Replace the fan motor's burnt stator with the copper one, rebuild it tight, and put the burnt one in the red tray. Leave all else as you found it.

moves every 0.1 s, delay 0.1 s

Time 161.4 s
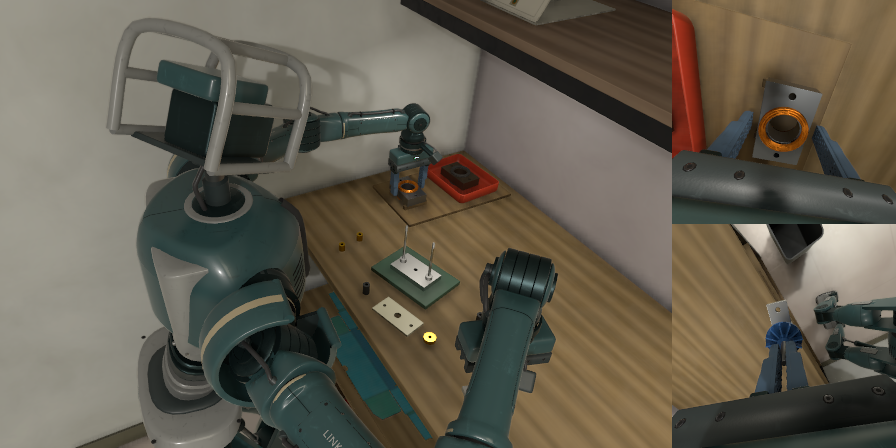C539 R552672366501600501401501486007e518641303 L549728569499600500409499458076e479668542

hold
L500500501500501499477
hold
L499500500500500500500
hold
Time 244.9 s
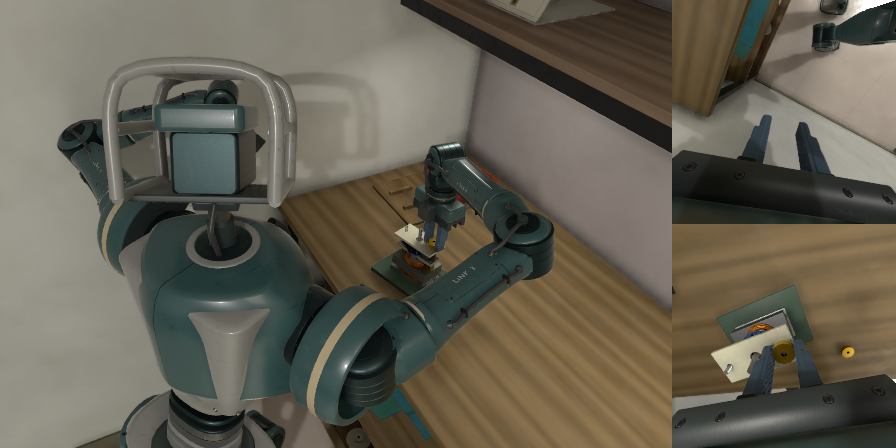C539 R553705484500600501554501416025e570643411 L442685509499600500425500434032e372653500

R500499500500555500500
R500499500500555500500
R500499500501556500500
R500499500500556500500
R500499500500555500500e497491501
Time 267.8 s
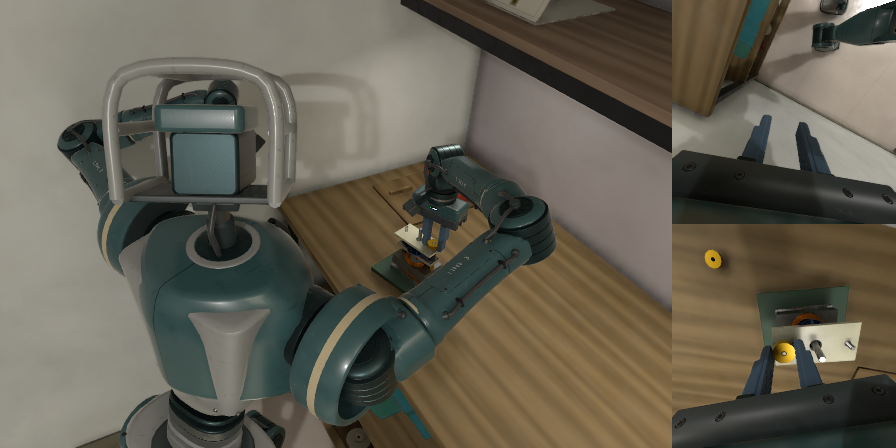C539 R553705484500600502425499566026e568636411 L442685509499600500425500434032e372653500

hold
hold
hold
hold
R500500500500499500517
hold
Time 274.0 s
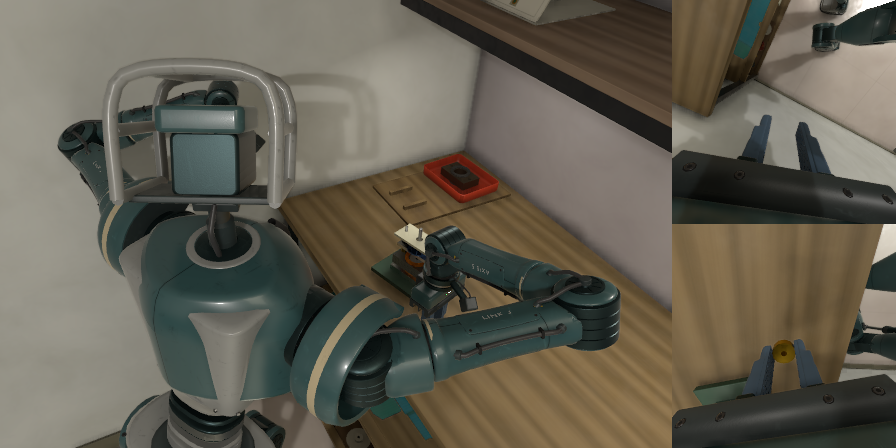C539 R548725444499600501425500434026e583645380 L442685509499600500425500434032e372653500

R500455501
R500457504500499500500
R498464511500493500500
R497472518500485500500
R496482526500472499500e493491524
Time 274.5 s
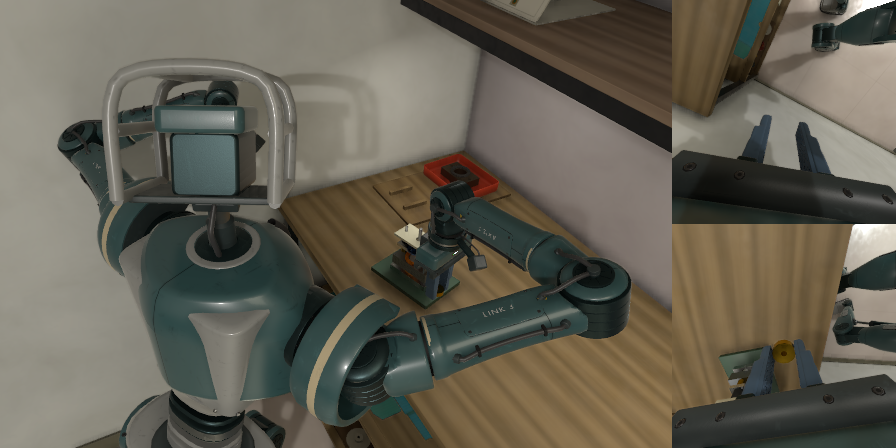C539 R548701445499600502426500432026e582636378 L442685509499600500425500434032e372653500

R495490533500462499500e492497531
R494496539500456500500e490502536
R494500543500454500500e487505539
R493500545501453500500e485506539
R493500545501453500500e482507540
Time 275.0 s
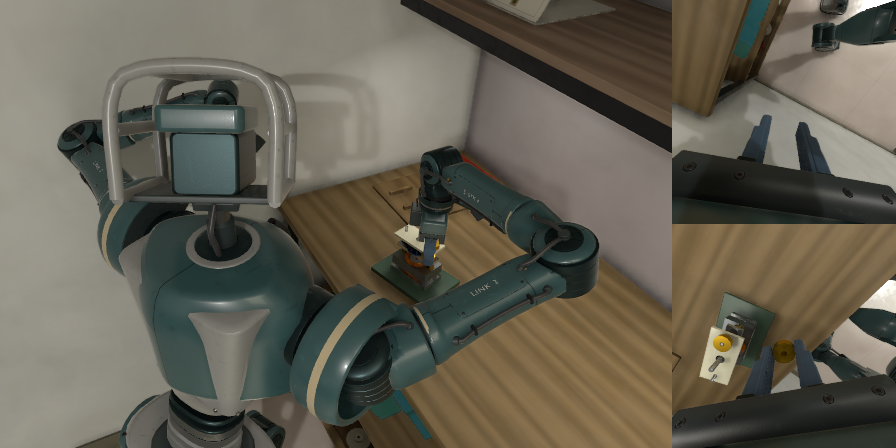C539 R545694464499600500489500401026e576635395 L442685509499600500425500434032e372653500

R493500545501453500500
R493500545501453500500
R493500543501454499500
R494501540501457499500
R495504532501465500500
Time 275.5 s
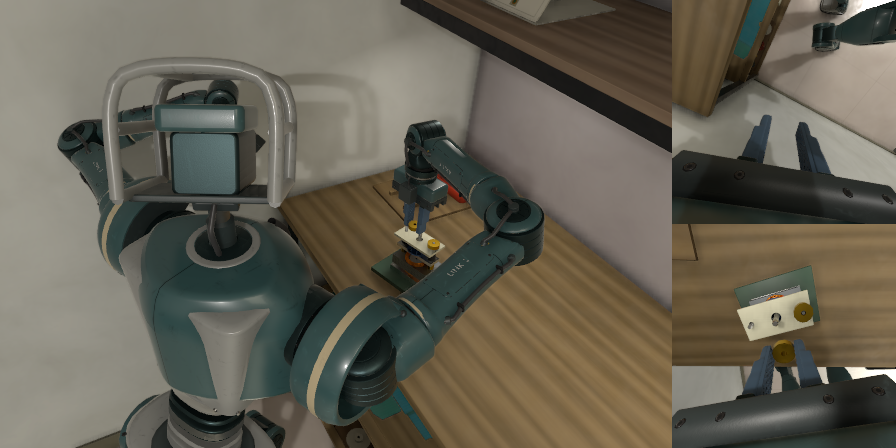C539 R541694488499600501569501428026e564639416 L442685509499600500425500434032e372653500

R497508522501475500500
R499513511500487499500
R500515505500496499500
R500511502
hold
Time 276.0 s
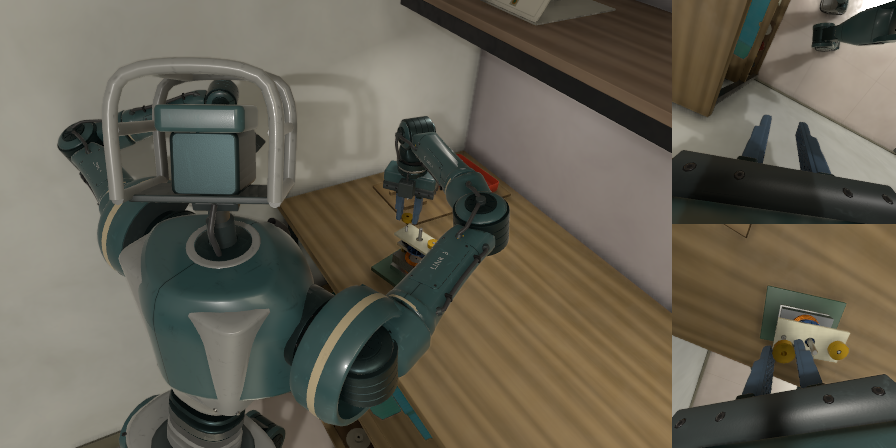C539 R539699499500600501592501460026e556644425 L442685509499600500425500434032e372653500

hold
hold
R500500500
R500503500
R500505500
R500505500
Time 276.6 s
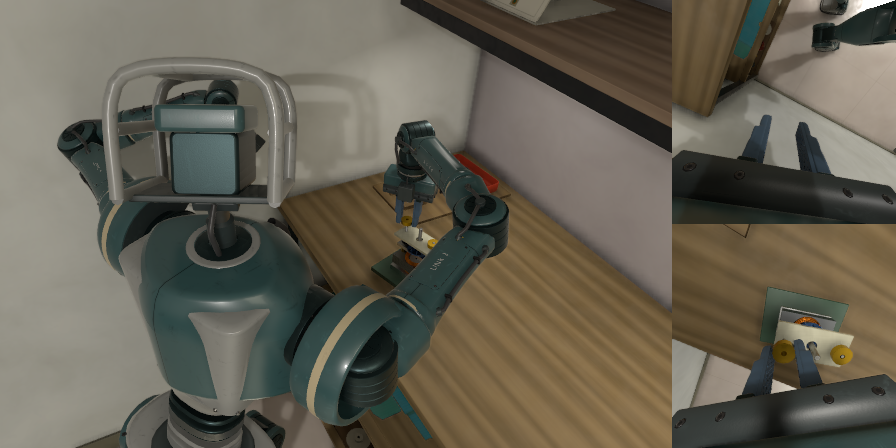C539 R539701499500600501591501460026e557645425 L442685509499600500425500434032e372653500

R500505499
R500505499
R500506500
R500505500
R500504500
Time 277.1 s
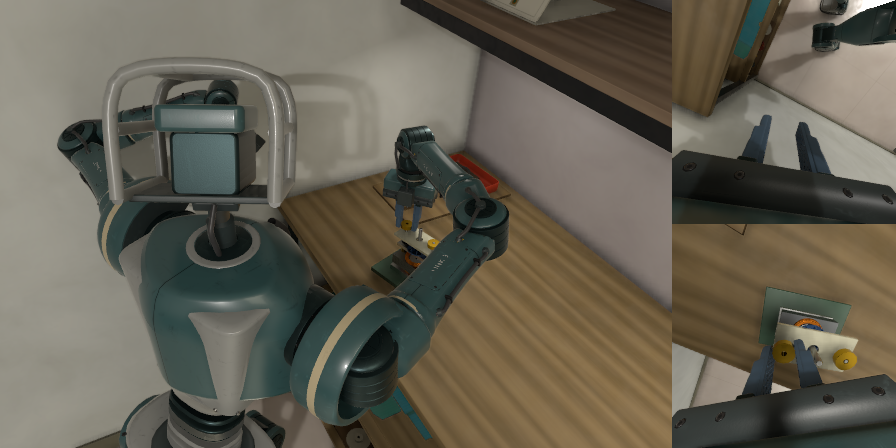C539 R539704499500600501591501460026e557647425 L442685509499600500425500434032e372653500

hold
hold
R500501500500522501500
R500501500500545501500
R500501500500554501500
R500501500500555501500e500494498
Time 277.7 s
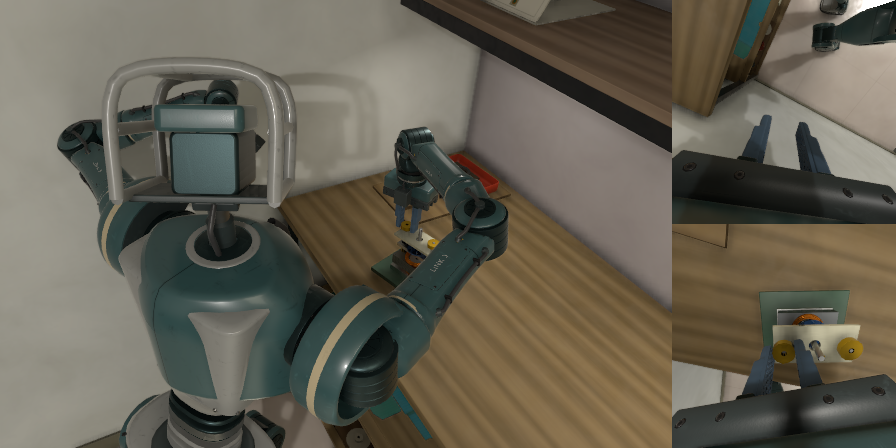C539 R539704499500600501574501433026e557647425 L442685509499600500425500434032e372653500

R500501500500555501500
R500501500500555500500
R500501500500555500500
R500501500501555500500
R500501500500555500500
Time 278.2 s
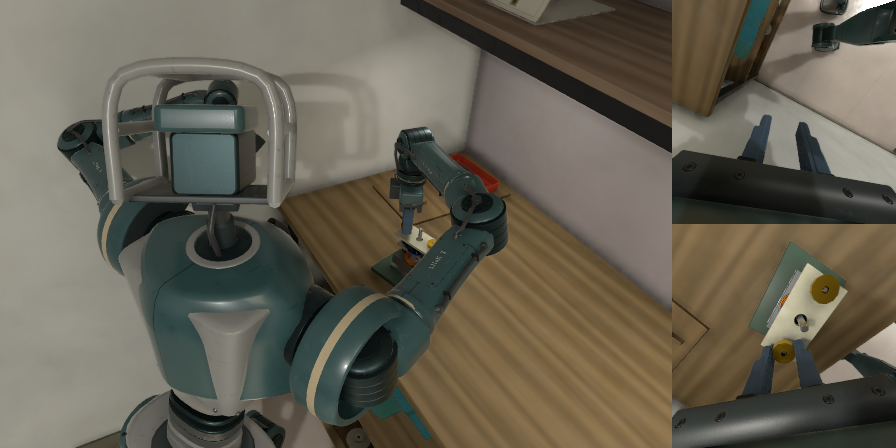C539 R539704499499600501481501402026e556644425 L442685509499600500425500434032e372653500

R500501500500555500500
R500501500500554500500
R500501499500554500500
R500501499500555500500
R500501499500555500500e498492500
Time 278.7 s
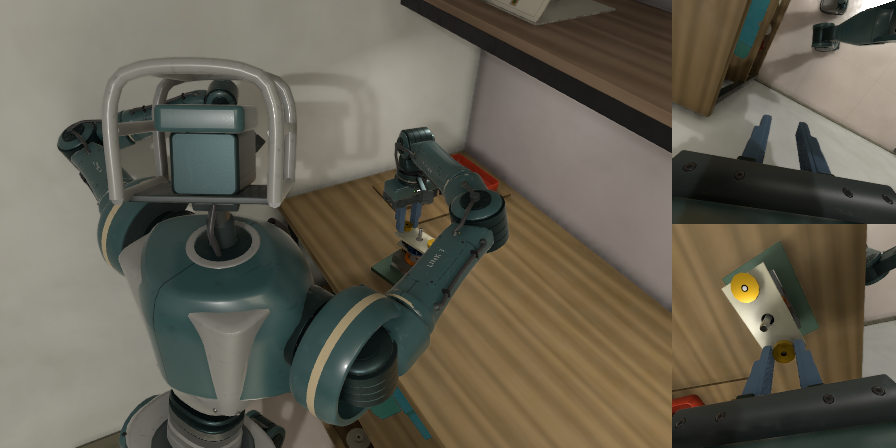C539 R539704499499600501410500456026e556643425 L442685509499600500425500434032e372653500

R500501499500555500500
R500501499500555500500
R500501499500555500500
R500501499500555500500
R500501499500554500500
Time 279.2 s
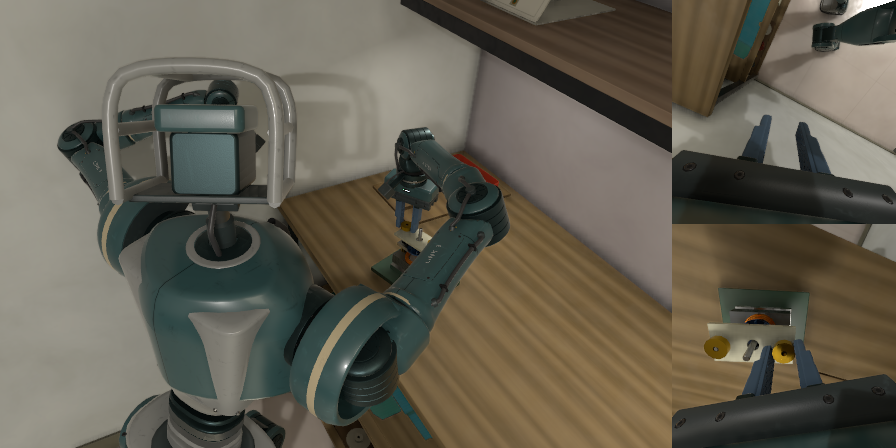C539 R539704499499600501422499562026e555639425 L442685509499600500425500434032e372653500

R500501499500554500500
R500501499500555500500
R500501499500555500500
R500501499500555501500
R500501500500555501500
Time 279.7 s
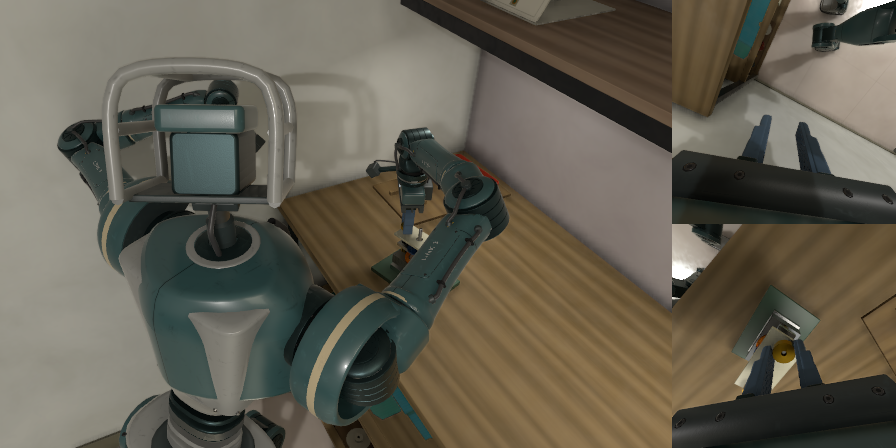C539 R539705499500600501512499599026e554637426 L442685509499600500425500434032e372653500

R500501500500555500500e495491500
R500501500500551500510
R500501499500532500508
hold
hold
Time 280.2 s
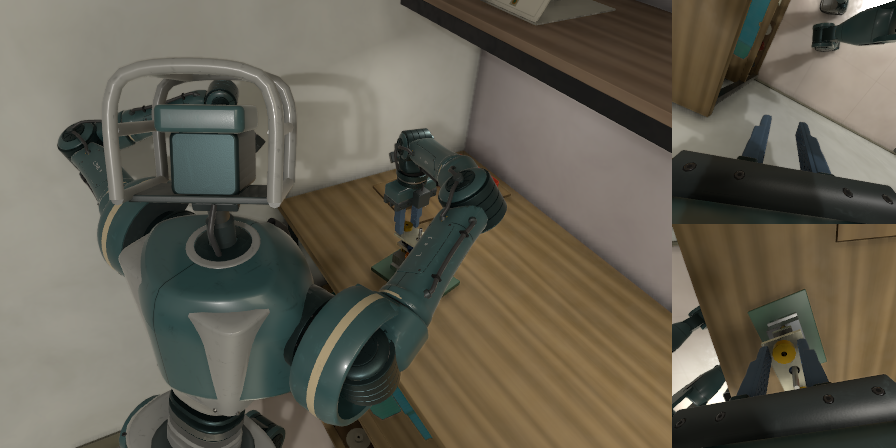C539 R539705499500600501585500553034e552633426 L442685509499600500425500434032e372653500

R500500501500496500500
R500500501500477500500
R500500500500456500500
R501500500500447500500
R500500500500445500500
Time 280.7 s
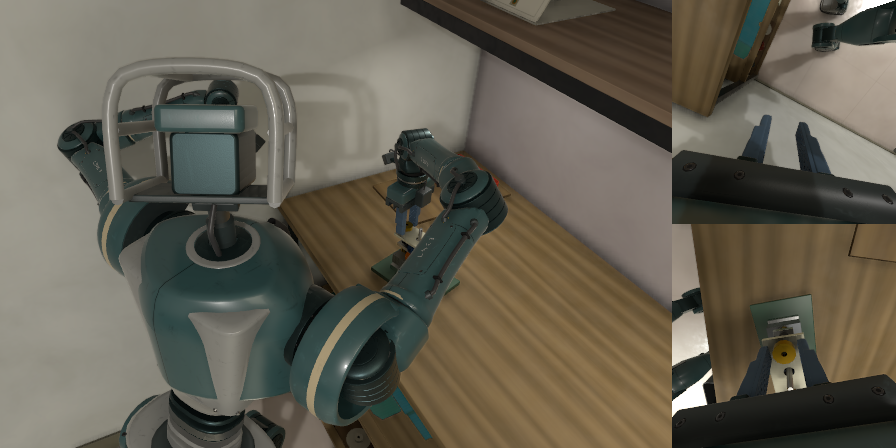C539 R539705499499600501571499570034e553635426 L442685509499600500425500434032e372653500

R499500500500444500500
R500500500500444500500
R500500500500445500500
R500500500500445500500
R500500500501445500500
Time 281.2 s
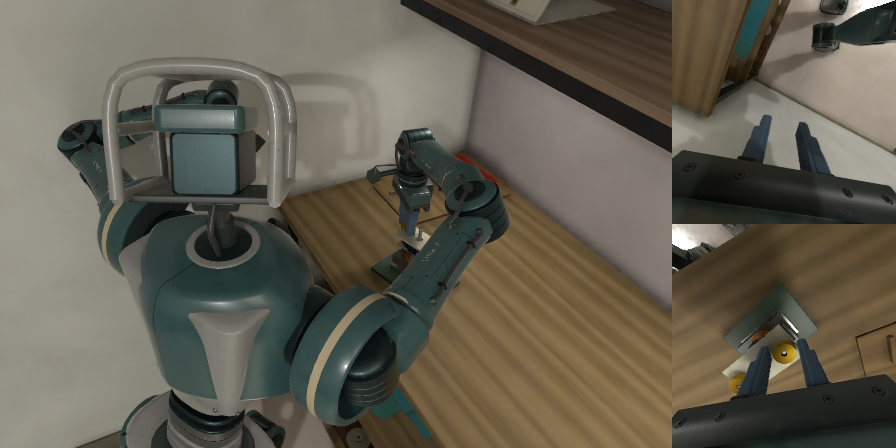C539 R539705499499600501466499594034e554639425 L442685509499600500425500434032e372653500

R500500500501445500500
R500500500500444499500
R500500500500444499500
R499500500500445500500e501502499
R500501500500445500500
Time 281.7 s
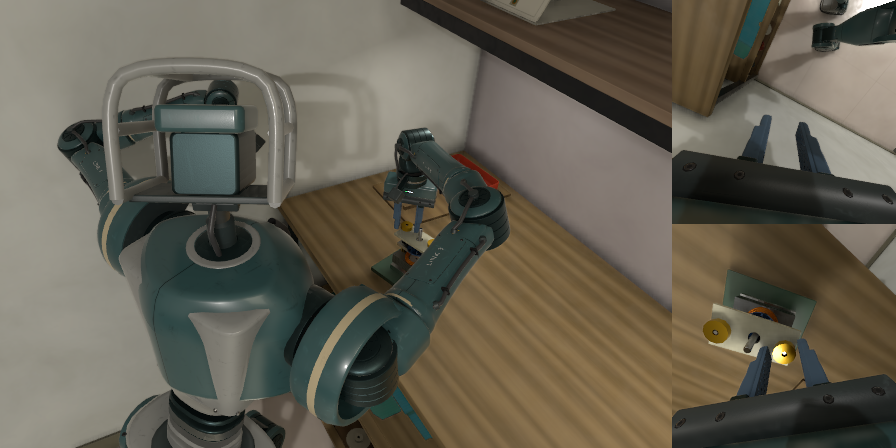C539 R539705499500600501402499519034e556642425 L442685509499600500425500434032e372653500

R500500500500445500500
R500500500500445500500
R500500500500444500500
R500500500500444500500
R500500500500445500500
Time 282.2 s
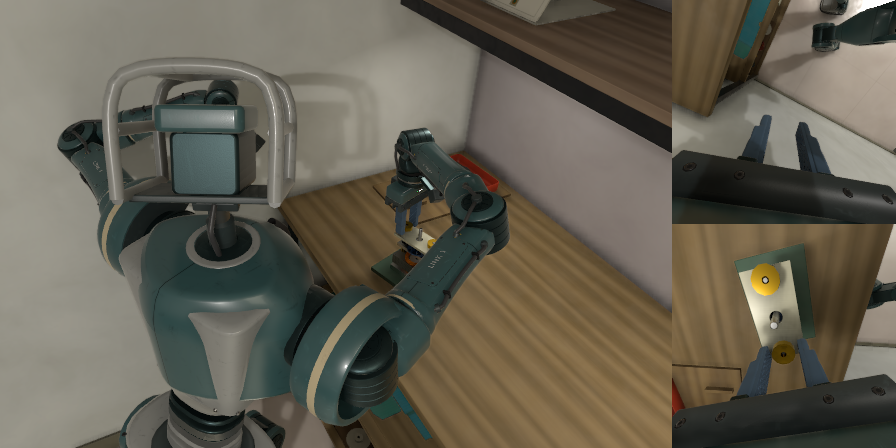C539 R539705499499600501434500425034e556644425 L442685509499600500425500434032e372653500

R500500500500445500500
R500500500500445500500
R500500500500445500500
R500500500500445500500
R500501500500444500500e500500500
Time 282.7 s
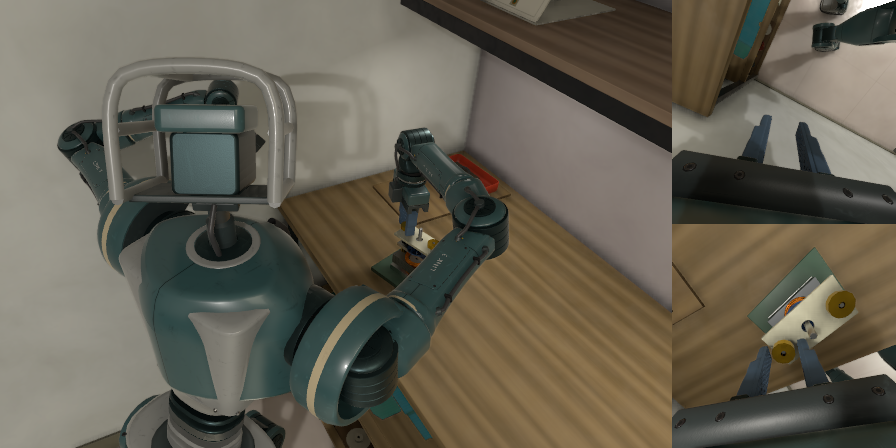C539 R539705499499600501530501405034e557646425 L442685509499600500425500434032e372653500

R500500500500444500500
R500499500500445500500
R500500500500445500500
R501500501500448500500
R500500500500467500500
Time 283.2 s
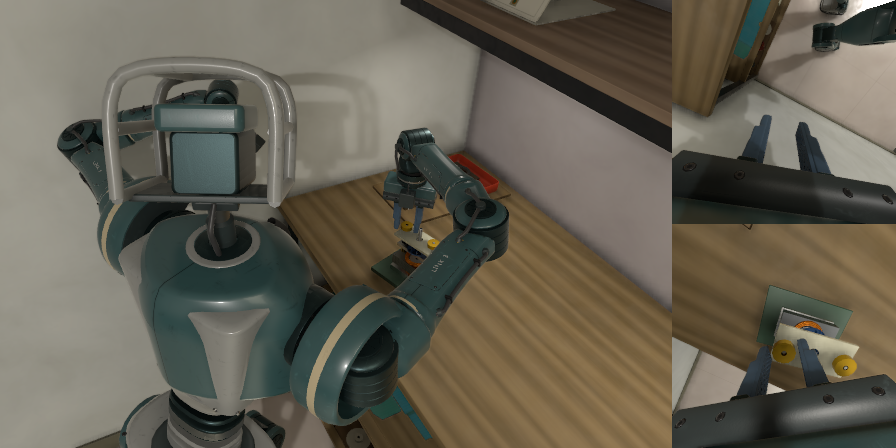C539 R539705499499600501597501477034e557647425 L442685509499600500425500434032e371653500

hold
hold
hold
hold
R500498501500500500486
hold
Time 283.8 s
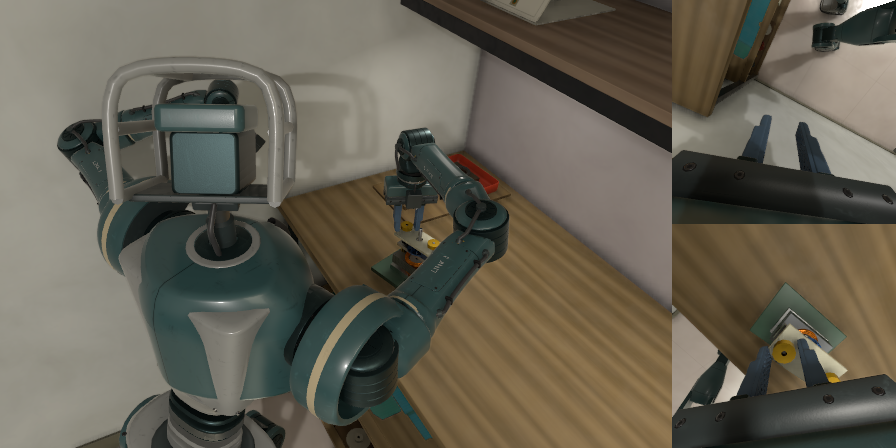C539 R539705499499600501600501506034e557648425 L442685509499600500425500434032e371653500

hold
hold
R500500500500504500500
R500500500500523500500
R500500500500544500490
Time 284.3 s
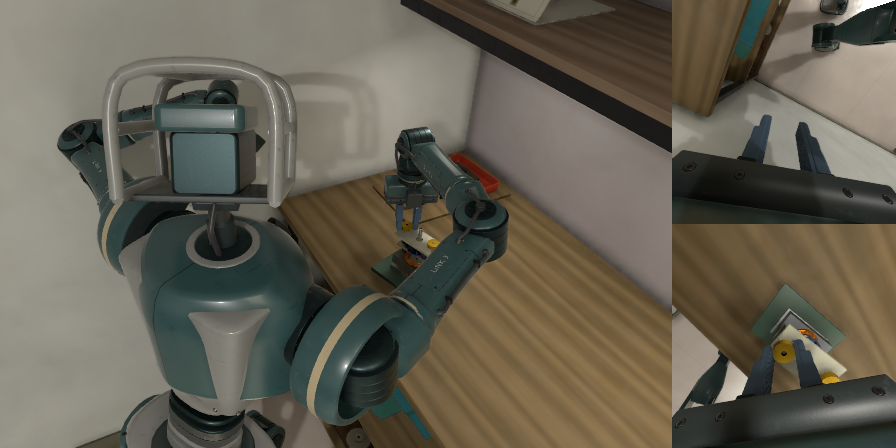C539 R539704499499600501600501504026e557648425 L442685509499600500425500434032e372653500

R500500500500553500500
R500500500500555500500
R500500500500556500500
R500500500500556500500e499494500
R500500500500555500500
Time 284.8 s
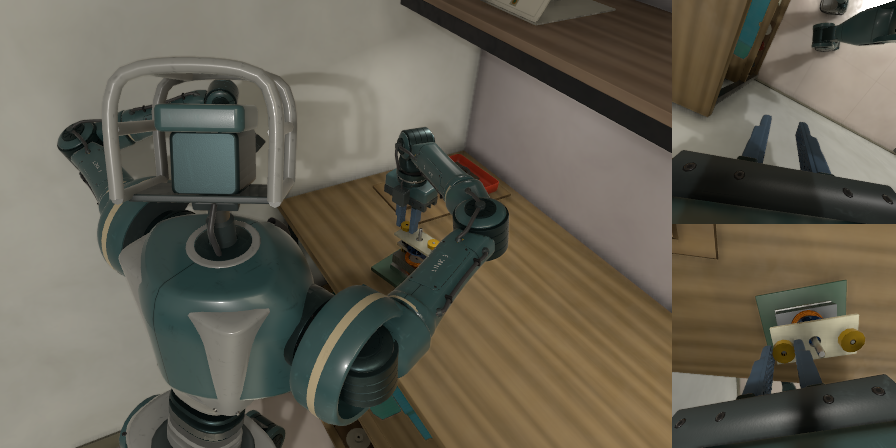C539 R539704499499600501563501422026e557647425 L442685509499600500425500434032e371653500

R500500500500555500500
R500500500500555500500
R500500500500556500500
R500500500500556500500
R500500500500555500500
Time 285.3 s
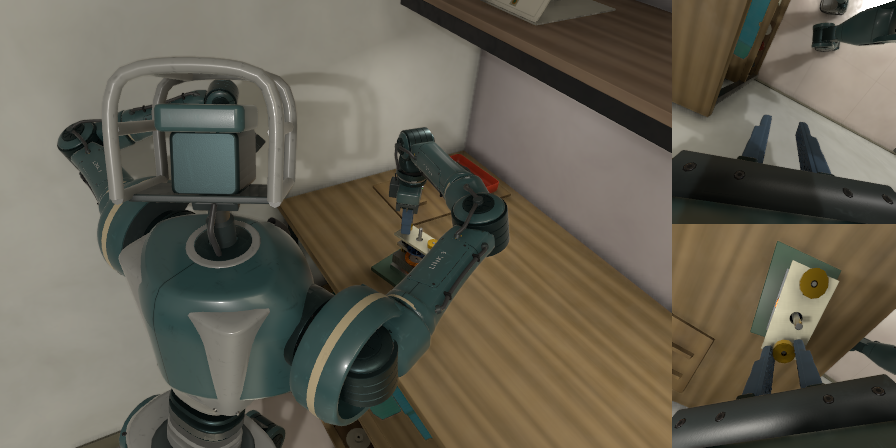C539 R539704499500600501465501406026e556644425 L442685509499600500425500434032e371653500

R500500500500555500500
R500500500500556500500e498494500
R500500500500556501500
R500500500500556501500
R500500500500555500500
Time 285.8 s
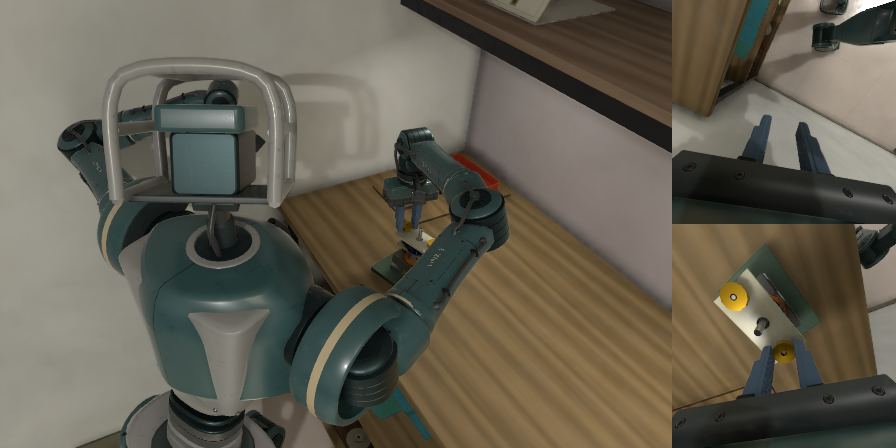C539 R539705499500600501402500482026e556642425 L442685509499600500425500434032e372653500

R500500500500555500500
R500500500500556501500
R500500500500556500500e497492500
R500500500501555500500
R500500500501555500500
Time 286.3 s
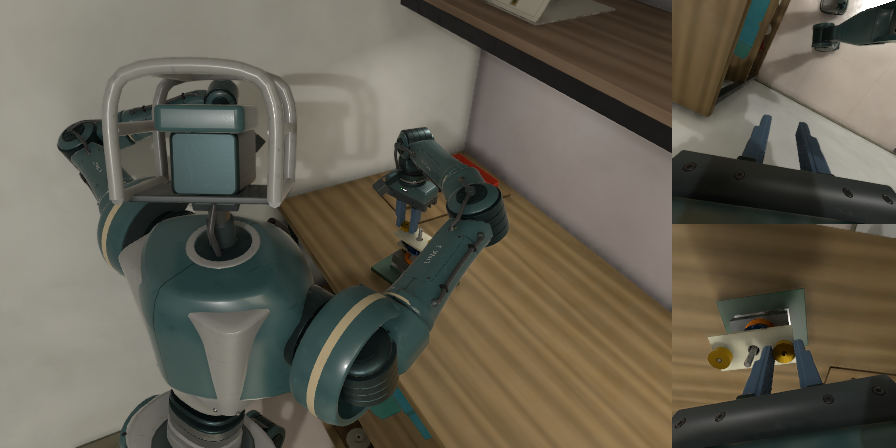C539 R539705499500600501435499576026e554639426 L442685509499600500425500434032e372653500

R501500500500556500500
R501500500500556500500
R501500500501556500500
R501500500501555500500
R501500500500555500500
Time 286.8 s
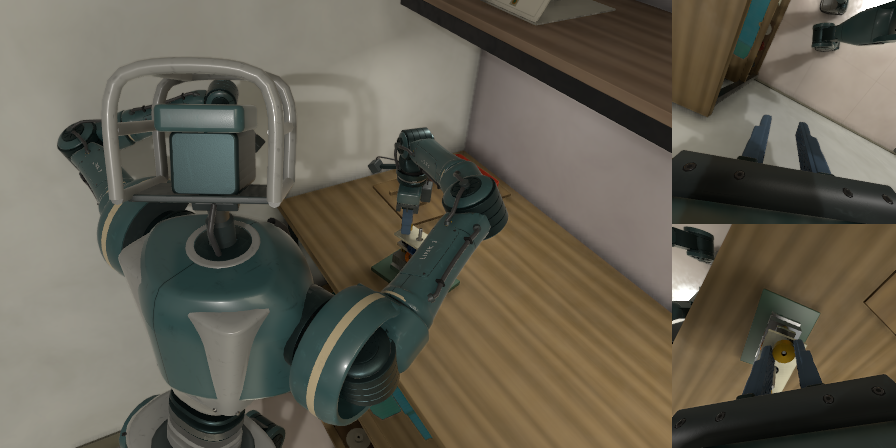C539 R539705499500600501522499597026e553636426 L442685509499600500425500434032e371653500

R501500500500552500510
R501500500500533500508
R501500500500512500500
hold
R499499500500496500500
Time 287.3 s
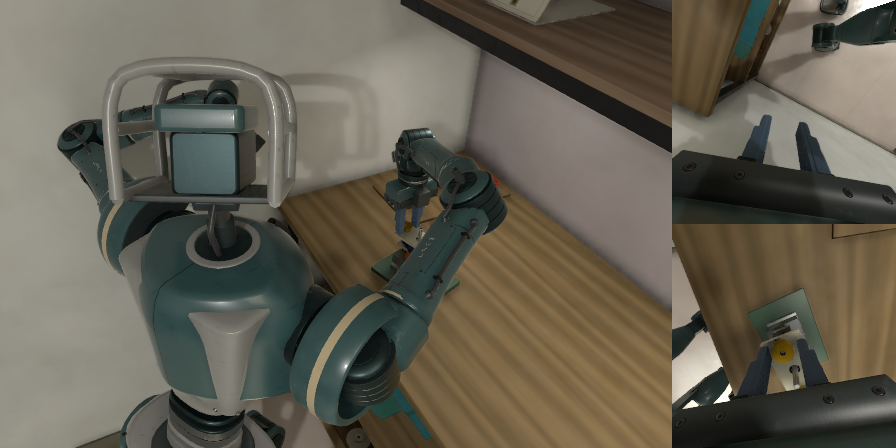C539 R540705499499600501586500551034e552634426 L442685509499600500425500434032e372653500

R499499500500476500500
R500500500500456500500
R500501500500447500500
R500501500500445500500e502504499
R500500500501444500500
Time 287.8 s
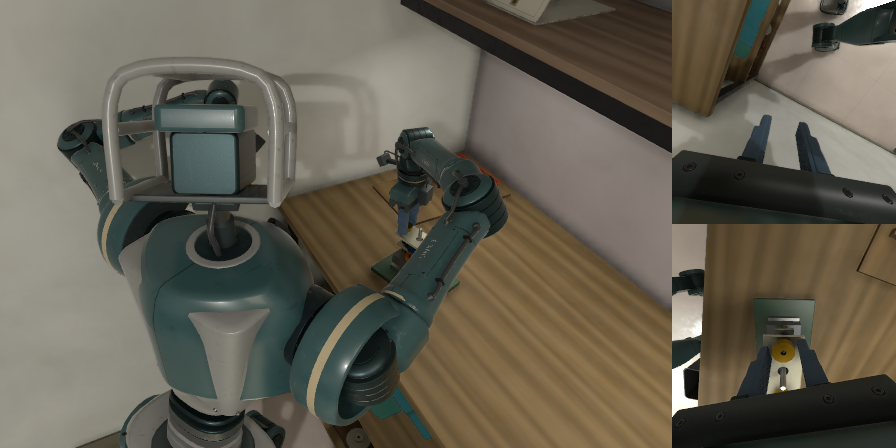C539 R539705499499600501548500588034e553636426 L442685509499600500425500434032e372653500

R500499500501445500500
R500500500500445500500
R500501500500444499500
R500500500500444499500
R500500500500445500500
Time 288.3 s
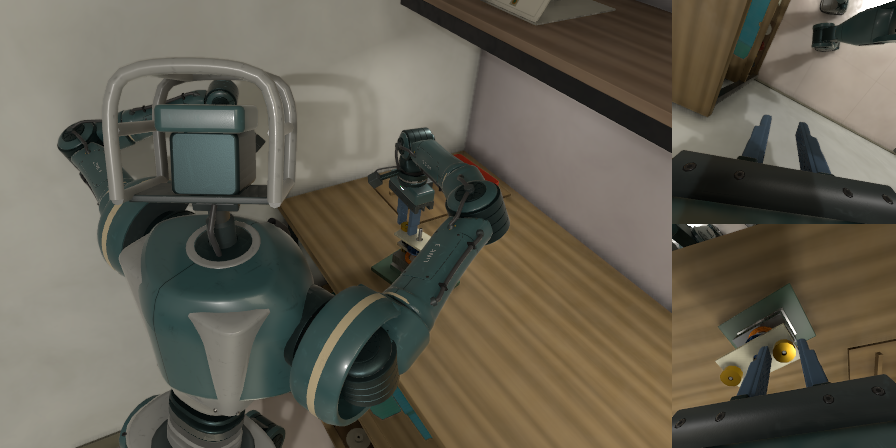C539 R539705499499600501448499586034e555639425 L442685509499600500425500434032e372653500

R500500500500445500500
R500500500500445500500
R499500500500445500500
R500501500500445500500
R500500500500444500500
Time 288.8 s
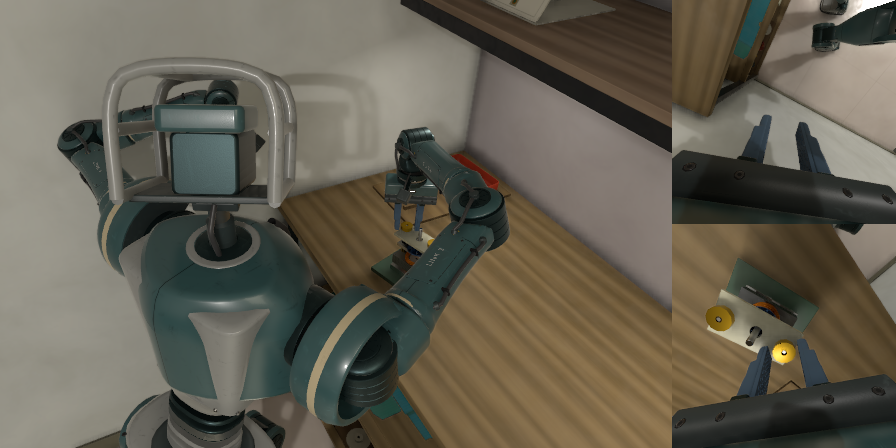C539 R539704499500600501400500500034e556642425 L442685509499600500425500434032e372653500

R500500500500444500500
R500500500500445500500e500501500
R500500500500445500500
R500500500500445500500
R500500500500445500500
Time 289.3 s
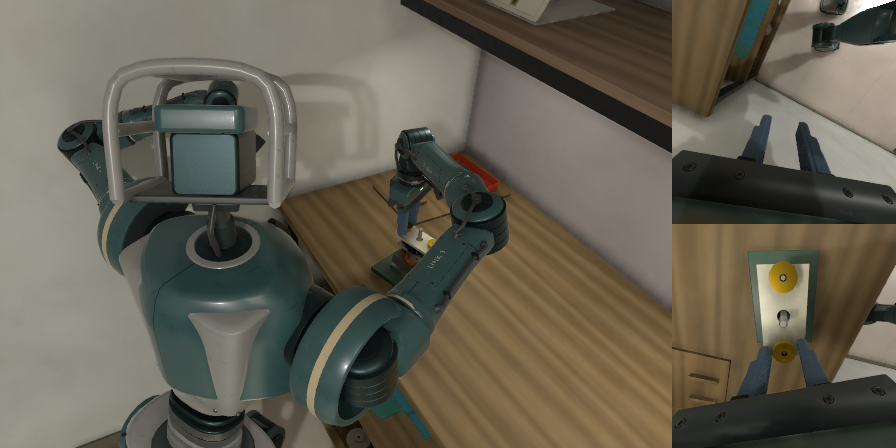C539 R539704499499600501450501414034e556644425 L442685509499600500425500434032e372653500

R500500500500444500500
R500500500500444500500
R500500500500445500500
R500500500500445500500
R500500500500445500500
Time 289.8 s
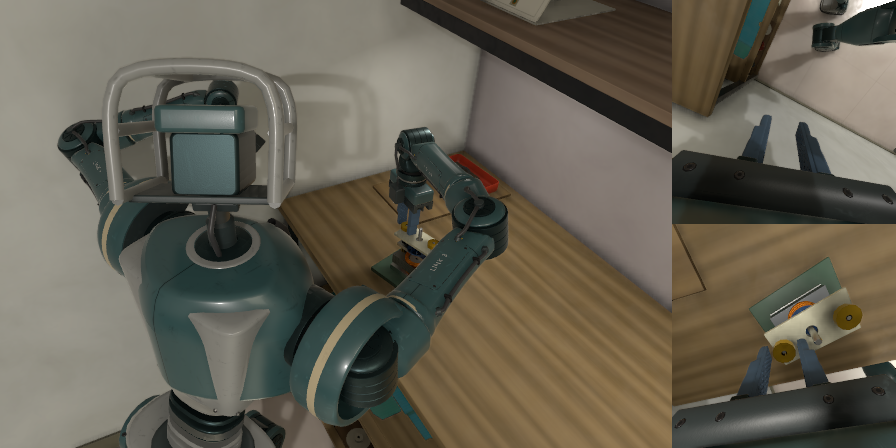C539 R539704499499600501549501413034e557646425 L442685509499600500425500434032e372653500

R500500500500445500500
R500500500500444500500
R500500500500448500500
R500500500500468500500
R501500500500488500500
